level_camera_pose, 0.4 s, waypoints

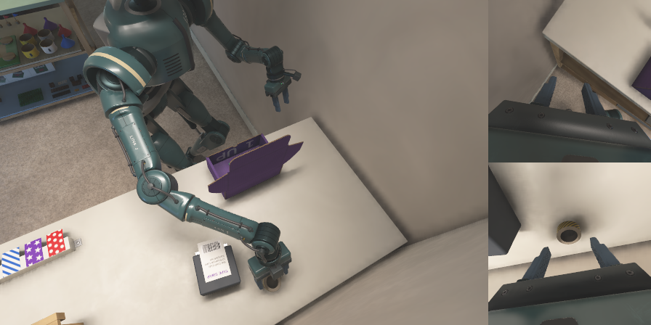R 121 851 79, 19 92 -34, 88 0 48, 76. L 195 849 738, 31 91 -27, -64 -1 -77, 50. Base. Camera 915, 4 88 48, 100 -4 0
R530713270519592466588500548076 L549712434531591473436499423050 B500500500

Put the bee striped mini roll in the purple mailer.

R532724269518592466588500547071
